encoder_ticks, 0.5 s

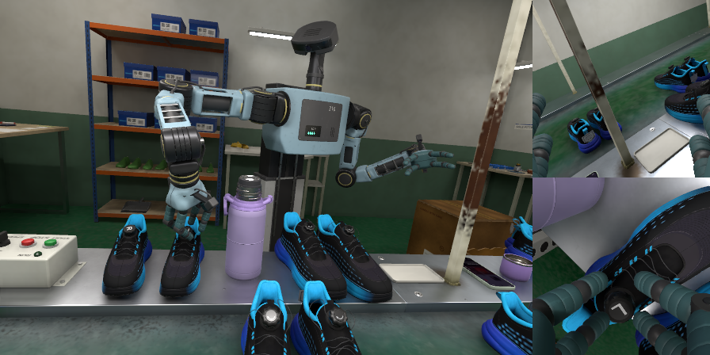R joints 78 98 -96 92 -79 90 -121, 282 -528 123, -29 20 -94, 35 -89 -30, 19, tips 19 -18 131, 19 18 131, -19 18 131, -19 -18 131. L joints -16 8 35 133 -84 79 -165, 405 229 286, 62 -78 -6, -75 -57 -33, 112, tips 19 66 131, 19 -66 131, -19 -66 131, -19 66 131. Torso joints 696. Base. Camera 902 -726 399, -82 53 -21, 52 85 9
2939,3162,952,3095,1144,3073,671,19,19,-18,131,19,18,131,-19,18,131,-19,-18,131,1870,2135,2444,3556,1096,2942,170,112,19,66,131,19,-66,131,-19,-66,131,-19,66,131,696,0,0,2048

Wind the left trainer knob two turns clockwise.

2984,3205,878,3152,1097,2992,879,19,19,-18,131,19,18,131,-19,18,132,-19,-18,131,1870,2134,2442,3555,1094,2941,169,112,19,66,131,19,-66,131,-19,-66,131,-19,66,131,697,0,0,2048
